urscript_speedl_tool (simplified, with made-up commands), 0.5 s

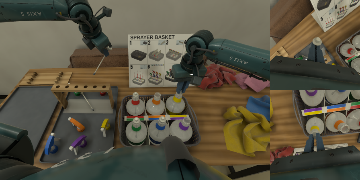R 192 396 357, 1 100 1, -99 1 -12, 10. L -126 297 483, 13 90 41, 65 23 -73, 2. Base. Head 15 48. Camera 1377, 0 74 67, 100 0 0

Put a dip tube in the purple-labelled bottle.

right: speedl(in_tool([0.001, 0.000, -0.016, 0.00, 0.00, 0.00]), a=5)
right: rq_move(200)
left: speedl(in_tool([0.053, 0.122, -0.043, -0.28, 0.58, 0.78]), a=5)
left: rq_move(255)
set_base([0.000, 0.000, 0.000])
set_head([0.00, 0.00])
